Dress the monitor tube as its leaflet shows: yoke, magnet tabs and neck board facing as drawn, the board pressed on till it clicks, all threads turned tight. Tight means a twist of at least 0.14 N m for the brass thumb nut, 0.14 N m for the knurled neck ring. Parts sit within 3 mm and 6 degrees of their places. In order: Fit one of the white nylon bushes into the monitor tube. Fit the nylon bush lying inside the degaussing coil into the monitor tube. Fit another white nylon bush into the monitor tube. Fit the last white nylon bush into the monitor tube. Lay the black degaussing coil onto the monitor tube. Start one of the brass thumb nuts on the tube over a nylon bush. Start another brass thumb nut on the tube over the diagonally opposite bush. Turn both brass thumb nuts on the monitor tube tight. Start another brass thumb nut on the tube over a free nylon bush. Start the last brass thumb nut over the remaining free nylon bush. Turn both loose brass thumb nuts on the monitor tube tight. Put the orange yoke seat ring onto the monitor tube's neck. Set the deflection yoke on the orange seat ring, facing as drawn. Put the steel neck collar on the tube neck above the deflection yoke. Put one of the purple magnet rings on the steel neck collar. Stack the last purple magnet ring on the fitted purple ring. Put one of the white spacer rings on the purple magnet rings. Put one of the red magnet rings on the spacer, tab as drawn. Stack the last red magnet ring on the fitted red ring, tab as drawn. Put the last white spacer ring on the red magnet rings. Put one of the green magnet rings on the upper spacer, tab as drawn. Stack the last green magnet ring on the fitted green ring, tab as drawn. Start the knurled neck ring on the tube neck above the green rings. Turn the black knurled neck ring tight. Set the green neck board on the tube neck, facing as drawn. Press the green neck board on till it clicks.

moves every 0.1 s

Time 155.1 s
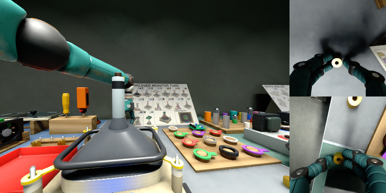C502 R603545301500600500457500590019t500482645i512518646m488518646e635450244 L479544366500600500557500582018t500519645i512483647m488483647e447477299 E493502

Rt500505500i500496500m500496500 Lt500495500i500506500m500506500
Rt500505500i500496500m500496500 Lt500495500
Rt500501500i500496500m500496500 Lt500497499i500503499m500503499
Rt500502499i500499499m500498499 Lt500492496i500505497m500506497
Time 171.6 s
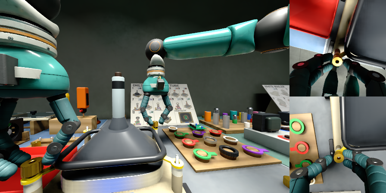C502 R510524332500600500402500478021t500480645i512518646m488518647e581463310 L460523282500600500590500543021t500520645i512482646m488482646e387450274 E493502

R500499501500442500500 L500500501501442500500
R500501500500442500500e499502501 L499500500500442500500e501496499
R499500500500441500500 L499500500500442500500
R499500500500441500500 L499500501500442500500
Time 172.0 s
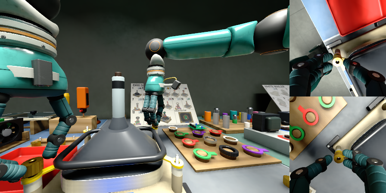C502 R510524332500600500454500411021t500480645i512518646m488518647e581464310 L459523282500600500526500597021t500520645i512482646m488482646e387449273 E493502

R499500501500442500500 L499500500500442500500e502495499
R499500501500442500500 L499500500500442499500
R499500500500442500500e500500500 L500500500501442499500
R499502499500442500500 L499502499500442500500
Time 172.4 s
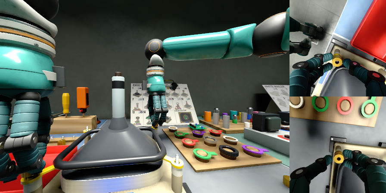C502 R509524332500600500538500408021t500480645i512518646m488518647e580465310 L459523282500600500442500582021t500520645i512482646m488482646e387447273 E493502

R499503499500445500500t500504500i500496500m500496500 L499503499500446500500t500496500i500503500m500503500e503496500
R500503499500462500500m500495500 L500502500500463500500t500495500i500504500m500504500
R500501500500481500500t500504500i500495500m500495500 L500500500500481500500t500495500
R500500500500493500500t500499500i500495500m500495500 L500500500500493500500t500498500i500504500m500504500
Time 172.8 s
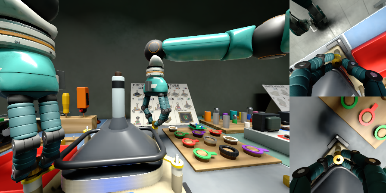C502 R509525332500600500577499436014t500483646i512514647m488515647e580467310 L459524282500600500411500546014t500516646i512485646m488484647e388446273 E493502

Rt500499500i500495500m500499500 Lt500501500i500504500m500499500
Rt500507497i500496498m500495498 L500500500500500500500t500495498i500502499m500503499
Rt500514494i500493496m500491496 Lt500488495i500506497m500507497
R500500501500504500500t500514495 L500500500500504500500t500489496i500505498
R500499500500524500500t500512496 L500500500500524500500t500489495i500506497m500508497
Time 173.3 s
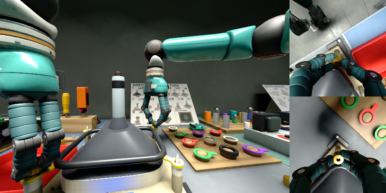C502 R509525332500600500576499435011t500485645i512512646m488513646e580467310 L459524282500600500412500548012t500515645i512487646m488485646e388446273 E493502

R501499500500546500500e500496500 L501500500500546500500t500489495i500507497m500509497e500502501
R501500500500556500500m500490496 L501500500500556500500t500488495
R501500500500558500500t500512495i500493498 L501500500500558500500t500487495i500507498m500509497
R501500500500558500500t500513495m500489496e500496500 L501500500500558501500t500486494i500508497m500510496e500503502
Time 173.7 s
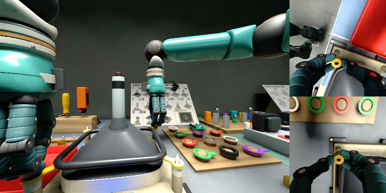C502 R510525332500600499509499400011t500485645i512512646m488514646e581466310 L459524282500600500470500595010t500514645i512488645m488486646e387448273 E493502

R501500500500558500500t500513494i500491497m500488495 L501500499500558501500t500484493i500509497m500511496
R501499500500559500500t500514494i500490496m500487495 L501500499499558501500
R500500500500559499500t500515493e500496500 L501500498499558501500m500511496e499503502
R500500499500558499500i500489495m500486494 L501500498500558500500
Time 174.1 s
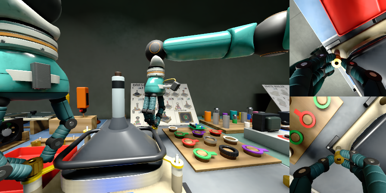C502 R510525332500600499429500429010t500486645i512512646m488514646e581464310 L460524282500600500553500585009t500514645i512488645m488487646e387449274 E493502

R500499499500558500500 L500500498500558500500e500502500
R500499500500558500500i500489496 L500500498500558500500
R500499500501558500500e501494499 L500500498500558501500
R500500500501559499500 L499500498500558501500
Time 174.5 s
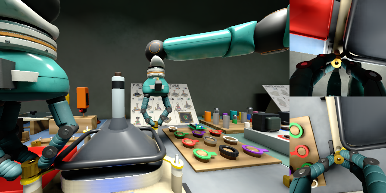C502 R510525332500600499400500508010t500486645i512512646m488513646e581463310 L460524282500600501599500514009t500514645i512488645m488487646e387451274 E493502

R500500500500559500500 L499500498499558501500e498501500
R500499500500558500500 L499500498499558501500
R500500500500558500500 L499500498500558500500
R500500500500559500500e499495500 L498500498500558500500e496503498
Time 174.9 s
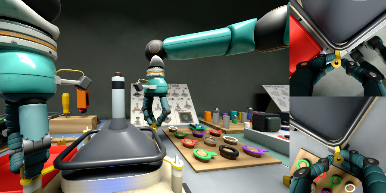C502 R510526331500600499442501582010t500486645i512512646m488513646e581462310 L460524282500600500574500433009t500514645i512488646m488487646e387453274 E493502

R500499500500559500500 L498500499500558501500
R500499501500558499500 L498500499500558501500i500510496
R500500501500558499500e498495500 L498500500500558500500e497503498
R500500501500558500500 L498500500500558500500
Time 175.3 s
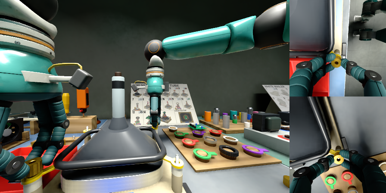C502 R509526331500600499526501597010t500485645i512512646m488513646e580460310 L460524281501600500497500400009t500514645i512488646m488487646e386454274 E493502

R500499501500558500500 L498500500500558501500
R500500501500559500500e498494499 L499500501500558501500e499503500
R500500501500555499500t500512495i500492497m500490496 L499500501500555501500t500489495i500508497m500509496
R500499500500538499500t500504499i500497499m500497499 L499500501500538500500t500496499i500503499m500503499
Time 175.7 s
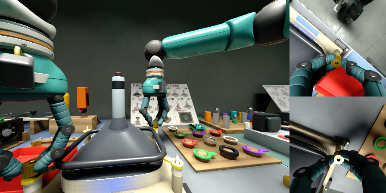C502 R509526332500600499590500544010t500485645i512512646m488513646e579458309 L459524282500600500423500437009t500514645i512488646m488486646e385456274 E493502

R500499500500519500500t500499500i500501500m500501500 L500500501500519500500t500501500i500499500m500499500
R500500500500507500500t500498500i500502500m500502500 Lt500502500i500498500m500498500
Rt500497500i500503500m500503500 Lt500503500i500497500m500497500
R500500499500500500500 L500500500500500500500
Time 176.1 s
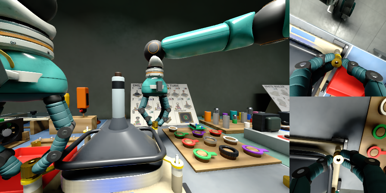C502 R509526332501600499596500527016t500482645i512514646m488515646e579458309 L459524282500600501413500451014t500516645i512486646m488484646e385457274 E493502

Ri500502500 Lm500498500
R500500500500496500500t500501500 L500500500500496500500m500499500
R500498500500476500500 L500498499500476500500i500499500e501494499
R500496499500454500500 L501496499500454500500t500501500
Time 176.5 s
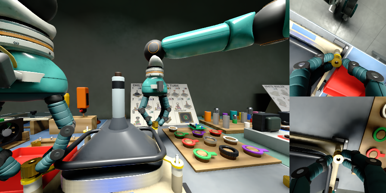C502 R509525332501600499591500542017t500482645i512516646m488517646e579458309 L459524282500600500421500438017t500518645i512484646m488483646e385456274 E493502

R501497499500444500500t500499500i500502500m500501500e501501500 L501497500500444500500i500499500
R501499500500442500500 L501499500500443499500
R501500500500442500500i500502500 L501500500500443499500t500501500i500499500m500499500e501494499
R501500499500442500500m500501500 L501500500500442500500
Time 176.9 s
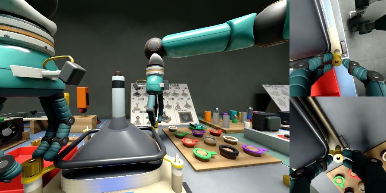C502 R509524331501600500528500596019t500481645i512517646m488518647e580459309 L459523282500600500494500400019t500519645i512483646m488482646e386453274 E493502

R501500500499442500500 L501500500500442500500
R501500500499442500500e501503500 L501500500500442499500e501495499
R500500500500442500500 L500500501500442499500
R501500500500442500500 L500500501500442500500
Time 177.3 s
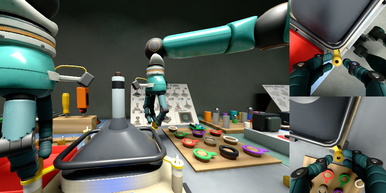C502 R510524331501600500445501583020t500481645i512518646m488518647e581461310 L460523282500600500573500431020t500519645i512482646m488482646e387452274 E493502

R501501501500441500500e501503500 L500500500500442500500e502496500
R500500501500441500500 L501500501500442500500
R500499501500442500500 L500500501500442500500
R500500501499442500500e500503500 L500500501500442500500e501494499
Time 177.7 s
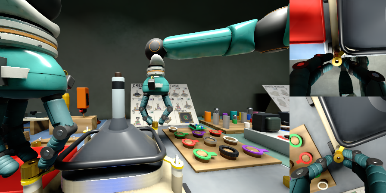C502 R510524332500600500401501511020t500481645i512518646m488518647e581463310 L460523282500600500599500511020t500519645i512482646m488482646e387451274 E493502

R500500501499442500500 L500500501501442500500
R500500501500442500500 L500500501501442500500
R499500501500442500500e500502500 L499500500500442499500e501497498
R499500500500442500500 L499500500500442499500
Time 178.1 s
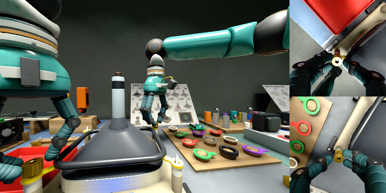C502 R510524332501600499428500431020t500481645i512518646m488518647e581464310 L460523282500600500555500583020t500519645i512482646m488482646e387449273 E493502

R499500500500442500500 L499500500500442500500e500493498
R500501500500442500500 L499500500500442500500
R499500500500442500500e500501500 L499499501500442500500
R499500500500442500500 L499500500500443499500
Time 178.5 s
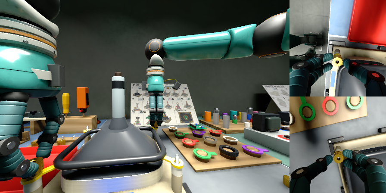C502 R510524332501600500506500400020t500481645i512518646m488518647e580466310 L459523282500600500472500596020t500519645i512482646m488482646e388446273 E493502

R499501500500442500500 L499502500500443499500
R499503499499445500500t500504500i500497500m500496500e500503500 L499504499500445500500t500496500i500503500m500503500e502497500
R500502500500462500500t500505500i500496500m500495500 L500502500500462500500t500495500m500504500e503495500
R500501500500481500500t500505500m500495500 L500500500500481500500i500504500m500504500
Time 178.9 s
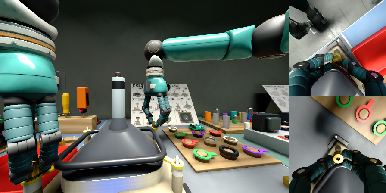C502 R509525332501600500573499431016t500483646i512516646m488516647e580467310 L459524282500600500415500552015t500516645i512484646m488484646e388445272 E493502

R500501500500493500500t500499500i500496500m500495500 L500500500500493500500i500504500m500504500
Rt500499500i500496501m500500499 Lt500501500m500504500
Rt500505499i500499500m500497499 Lt500496499i500501500m500502500
R500500500t500512496i500495498m500493498 Lt500489496i500505498m500506498
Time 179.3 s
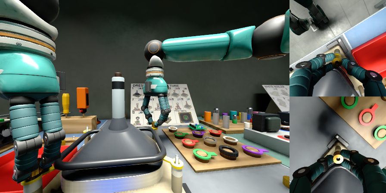C502 R509525332501600500577499436013t500484646i512514647m488514646e580467310 L459524282500600500411500546012t500515646i512486646m488486647e388445272 E493502

R500500500500504500500t500518493i500491495m500489496 L500500500500504500500t500483493i500510496m500510496
R501500500500524500500t500513494i500492496m500491496 L500500500500524500500t500483492i500512495m500512495
R501500500500546500500t500513495i500492497m500490497 L501500500500546500500t500483492i500513495m500513495
R501500500500556500500t500514494i500491497m500490497e501497500 L501500500500556501500e500503502
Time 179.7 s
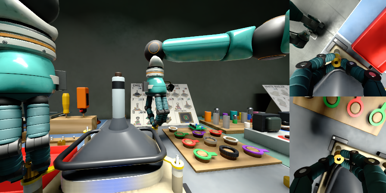C502 R509526332500600499540499408010t500486645i512513646m488513646e580467310 L459524282500600500441500581009t500513645i512487646m488487646e388447273 E493502

R501500500500558500500t500516493i500490496m500489496 L501500499500557501500m500512495
R502500499500558500500t500517492i500488495m500487495 L501500499500558500500
R501500499500558500500e501496499 L501500499500558500500e501504501
R501500499500558499500 L501500499500558501500
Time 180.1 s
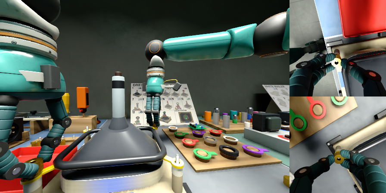C502 R510525332500600500456500410009t500486645i512513646m488512646e581465310 L460524282500600500523500597009t500513645i512487646m488488646e387448273 E493502

R501499499500558500500 L501500499500558501500e501502502
R501500499500558500500 L500500499500558500500
R500500499500558500500 L500500498500558500500
R500500499500558500500e500495500 L500500498500558501500e499502501
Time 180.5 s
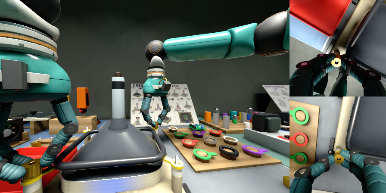C502 R510526332500600499403500476009t500486645i512513646m488512646e581465310 L460525282500600500589500545009t500513645i512487646m488488646e387450274 E493502

R500500499500558500500 L500500499500558501500
R500499499500559500500t500514494i500490496m500489496 L499500499500558500500
R499500499500559499500t500512495i500491497m500491496 L499500499500558500500e498503499
R499500499500558499500t500514494i500490496m500489496e498495500 L499500499500558501500
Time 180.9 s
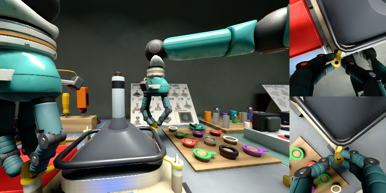C502 R510525331501600500419501559009t500486645i512513646m488513646e581463310 L460524282500600500592500460009t500513645i512487646m488488646e387451274 E493502

R499500499500558500500t500516493i500489495m500488495 L499500499500558501500
R499500500500558500500t500514494i500490496m500489496 L499500499500558500500
R499500500500558500500t500513495i500491497m500491497e499495499 L499500500500558500500e499503499
R499500500500558500500t500512495i500492497 L499500500500558501500
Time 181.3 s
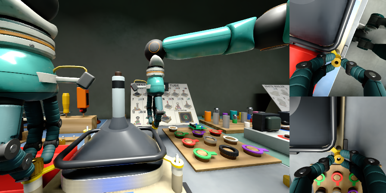C502 R510525331500600499493501600010t500486645i512513646m488513647e580461310 L460524281500600500529500404009t500513645i512487646m488488646e386453274 E493502

R499500500500558500500t500513495i500491497 L499500500500558501500
R499500501500558500500t500512495e499495500 L499500501499558500500e497502499
R500500501500559500500m500490496 L499500501499558500500
R500500501500559500500 L500500501500558500500
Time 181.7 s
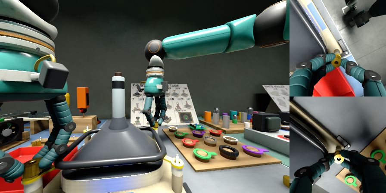C502 R509525331500600499572501569010t500486645i512513646m488513646e580459310 L459524282500600500446500416009t500513645i512487646m488488646e386454274 E493502

R500500501500555499500t500510496i500493497m500492497 L500500501500555500500t500488495i500509497m500509497e499503500
R500500500500538499500t500504499i500498499m500497499 L500500500500538500500t500496499i500503499m500503499
R500500500500519500500t500499500i500501500m500501500 L500500500500519500500t500501500i500499500m500499500
R501500500500507500500t500498500i500502500m500502500 L500500500500507500500t500502500i500498500m500498500
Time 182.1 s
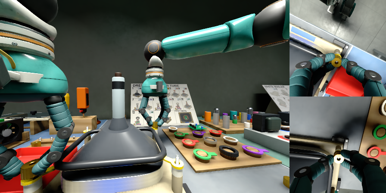C502 R509526331500600499596500528013t500484646i512514646m488514647e579459309 L459525282500600500413500451012t500515646i512486646m488486647e385456274 E493502

Rt500497500i500503500m500503500 Lt500503500i500497500m500497500
R500500500t500497500i500504500m500504500 Li500497500m500497500
Ri500503500 Lm500497500
R500500500500496500500 L501500500500496500500
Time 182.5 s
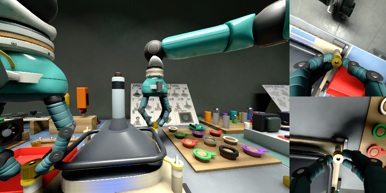C502 R509526331501600499596500528019t500481646i512517646m488517647e579459309 L459525282500600500413500450017t500518646i512483646m488483647e385456274 E493502

R500498500500475500500 L501498500500476500500t500501500
R500497500500454500500m500501500e501499500 L501496500500454500500t500502500i500499500m500499500e503493500
R500497500500444501500 L501497499500444500500e501491499
R500498499500442501500 L500498499500442500500
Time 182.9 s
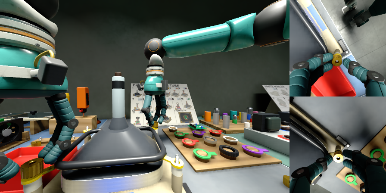C502 R509524331500600500557500582020t500481646i512518646m488518647e580459309 L459523281500600500463500407020t500519646i512482646m488482647e386454274 E493502

R501500500500442500500 L500500500500442500500
R501500500500442500500i500501500 L501500501500442500500e502497501
R501500500500442500500 L501500500500442499500
R501500500500442500500e500502500 L501500500501442499500e501493498
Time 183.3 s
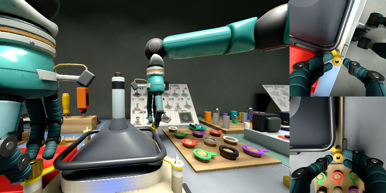C502 R510525331500600500474500597021t500481646i512519646m488518647e580461310 L460523282500600500547500412020t500519646i512482646m488482647e386453274 E493502

R500500500500442500500 L501500500500442500500
R500499501500442500500 L501499501500442500500
R501500501500441500500e500503500 L500500501500442500500e502497500
R501501501500441500500 L500501501500442500500
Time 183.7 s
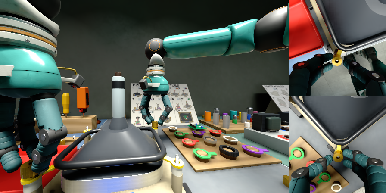C502 R510524332500600500409500542021t500481646i512519646m488518647e581462310 L460523282500600500598500479020t500520646i512482646m488482647e387450274 E493502

R500500500500442500500 L500500501500442500500e501493499
R500500501499442500500 L500500501500442500500
R500500501500442500500e500500500 L500500501501442500500
R500501501500442500500 L500500501501442500500
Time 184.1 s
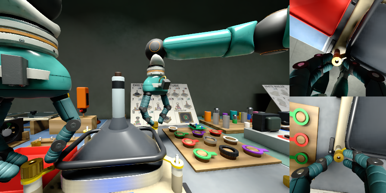C502 R510524332500600500410500457021t500481646i512519646m488518647e581464310 L460523282500600500579500562020t500520646i512482646m488482647e388448274 E493502

R499499501500442500500 L499500500500442499500e500494497
R499500501500442500500 L499500500500442499500
R499500500500442500500 L499500500500442500500
R499500500500441500500e500501500 L499500500500442500500
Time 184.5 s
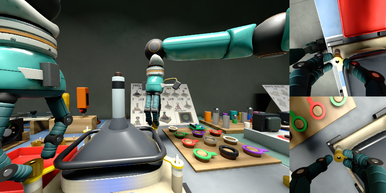C502 R509524332500600499475500403021t500481646i512519646m488518647e580466310 L460523282500600500504500600020t500520646i512482646m488482647e388447273 E493502

R499500500500441500500 L499500501500442500500
R499500500500442500500 L499500500500442500500e501493498
R499502499500442500500 L500502499500442499500
R500503499500445500500t500506499i500496500m500495500e501503500 L500502499501445500500t500495500i500504500m500504500
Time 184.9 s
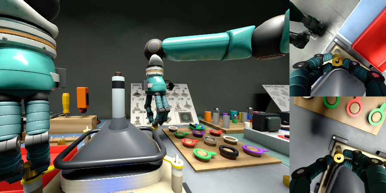C502 R509525332500600500558499418021t500481646i512519646m488518647e580467310 L459524282500600500426500567020t500519646i512482646m488482647e388445272 E493502

R500502500500462500500 L499502500500462500500i500505500m500505500
R500501500500481500500t500506500i500495500m500495500 L500501500500481500500t500494500m500505500
Rt500499500i500495500m500495500 Lt500500499i500505500m500505500
Rt500499500i500495500m500499500 L500500500500499500500t500495498i500503499m500503499
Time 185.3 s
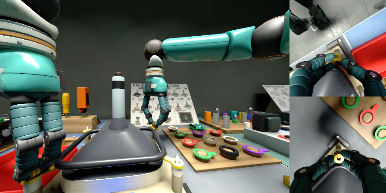C502 R509525332501600500577499437013t500484646i512514647m488514647e580467310 L459524282500600500411500545014t500517646i512486647m488486647e388444273 E493502

R500500500500500500500t500506498i500498499m500496499 Lt500488495i500507497m500507497
Rt500514495i500495497m500493497 Lt500482492i500511495m500511495
R500500501500504500500t500515494i500493497m500491496 L500500500500504500500t500482492m500512495
R501500500500524500500i500492497 L501500500500524500500i500512495m500512495
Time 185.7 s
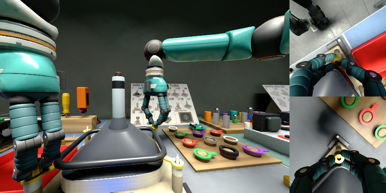C502 R509525332500600500573499431010t500487645i512513646m488513647e580467310 L459524282500600500414500551010t500514645i512487646m488487646e388445272 E493502

R501500500500546500500i500491497m500489496e501497500 L501500500500546500500e500502501
R501500500500556500500 L501500500500556500500
R501500500500558500500t500514494m500489496 L501500500500558500500
R501500500500558500500i500491497e501497500 L501500500500558501500e500503502
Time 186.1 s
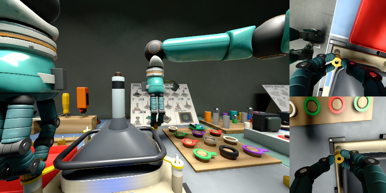C502 R509525332500600499499499400009t500487645i512513646m488513647e580467310 L459524282500600500480500598010t500514645i512487646m488488646e388447273 E493502

R501500499500558500500t500515493i500490496m500488495 L501500499500558501500
R501500499500558500500t500516493i500489496 L501500499500558501500
R500500499500558500500t500517492m500487494e500496500 L501500499500558500500e500503501
R500500499500559500500i500488495 L501500499500558500500
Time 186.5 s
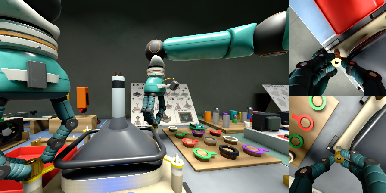C502 R510525332500600500423500437009t500487645i512513646m488513646e581465310 L460524282500600500562500579010t500514645i512487646m488488646e388448274 E493502

R500500499500559500500m500487495 L500500499500558500500
R499500499500558500500e499496500 L500500499500558501500e499502501
R499500499500558500500 L500500499500558501500
R499500500500558500500 L500500499500558500500
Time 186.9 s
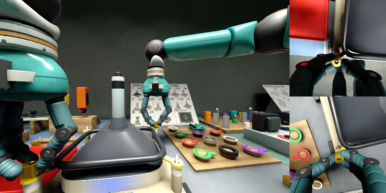C502 R510525332500600499402500519009t500487645i512513646m488513646e581464310 L460524282500600500600500504010t500514645i512487646m488488646e388450274 E493502

R499500500500558500500 L500500499499558500500e498503500
R499500500500558500500e498495500 L499500499500558500500
R499500500500559500500 L499500500500558500500
R499500500500559500500 L499500500500558500500
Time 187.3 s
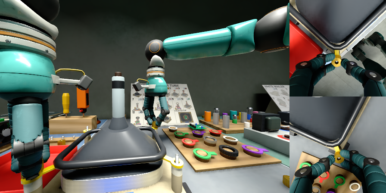C502 R510525331500600499451501587009t500487645i512512646m488513646e581462310 L460524282500600500567500426010t500514645i512487646m488488646e387451274 E493502

R498500501500558500500e498495500 L499500500500558501500e500502501
R499500501500558500500 L499500500500558501500
R499500501501558499500 L500500500500558500500
R499500502500558499500 L500500501500558500500e497502499
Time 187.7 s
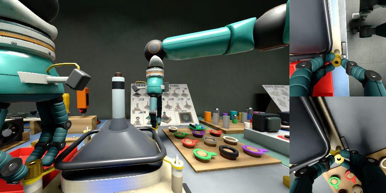C502 R509526331501600499535500594009t500487645i512512646m488513646e580461310 L459525281500600500487500401010t500514645i512487646m488488646e386454274 E493502

R499500502500559500500e497494500 L500500501500559500500
R500500502501559500500 L500500501500559500500
R500500502501555500500t500513494i500492497m500490496 L500500501500555500500t500488495i500510496m500508497
R500500501500538500500t500505498i500497499m500496499 L501500500500538500500t500496499i500504499m500503499
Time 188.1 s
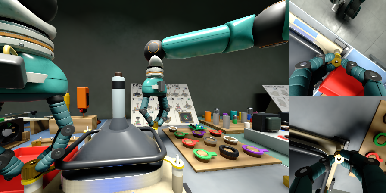C502 R509525331500600500592500539009t500487645i512512646m488514647e580459310 L459524282500600501419501442010t500514645i512486646m488488646e386455274 E493502

R500500501500519500500t500499500i500501500m500501500 L501500500500519501500t500501500i500500499m500499500
R501500501500508500500t500498500i500502500m500501500 L501500499499507500500t500502500i500499500m500497500
R501500500t500497500i500504500m500502500 L501500499499502500500t500503500i500498500m500496500
Rt500497499i500505500m500503499 Li500498500m500497500
